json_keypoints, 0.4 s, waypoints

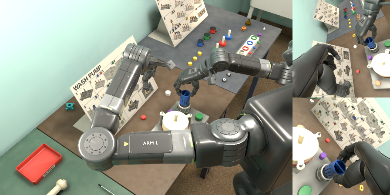R 451 68 975, 1 2 -100, 59 81 3, 35, tips 15 21 124, 24 71 125, 6 71 125, -10 43 56, -22 41 51. L 417 254 1143, 0 0 -100, -77 64 -1, 41, tips 15 -8 117, 15 -85 118, 6 -43 74, -10 -40 66, -21 -39 59. Base. Camera -332 608 1927, 63 -28 -72, -41 -91 1
{"right": {"points": [449.5, 64.9, 1095.0, 435.2, 45.5, 974.4, 467.5, 89.7, 975.8], "thumb": [15.4, 21.5, 124.1], "index": [24.0, 71.1, 125.4], "middle": [6.0, 71.3, 125.0], "ring": [-10.1, 42.6, 56.0], "little": [-21.9, 41.4, 51.1]}, "left": {"points": [416.9, 254.7, 1262.8, 393.8, 273.7, 1142.6, 440.7, 234.8, 1142.9], "thumb": [15.4, -8.5, 117.5], "index": [15.0, -85.3, 118.2], "middle": [6.4, -43.4, 74.1], "ring": [-10.0, -40.2, 66.1], "little": [-21.0, -39.3, 59.1]}, "base": [0.0, 0.0, 0.000]}

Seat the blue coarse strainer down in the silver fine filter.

{"right": {"points": [447.8, 64.4, 1089.9, 437.6, 50.5, 969.4, 461.8, 83.6, 970.5], "thumb": [16.2, 38.9, 120.3], "index": [22.9, 61.5, 123.5], "middle": [6.4, 62.9, 122.1], "ring": [-10.2, 42.8, 55.7], "little": [-21.1, 40.6, 52.0]}, "left": {"points": [415.9, 253.9, 1263.1, 393.1, 273.0, 1142.9, 440.2, 233.9, 1143.3], "thumb": [15.4, -8.4, 117.4], "index": [14.8, -85.9, 118.0], "middle": [6.4, -44.1, 73.4], "little": [-21.5, -39.5, 58.3]}, "base": [-0.3, 0.3, -0.001]}
